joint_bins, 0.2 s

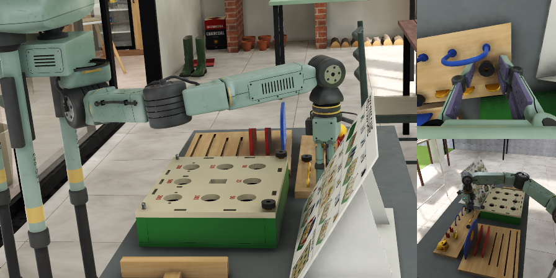R joints 46 98 -88 74 -83 94 36, 831 -96 40, 0 0 -100, -14 -99 0, 42. Torso joints 564. Base. Camera 876 -1640 611, -20 94 -29, 98 18 -7

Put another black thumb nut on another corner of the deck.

129 128 128 130 127 127 129 5 128 128 128 128
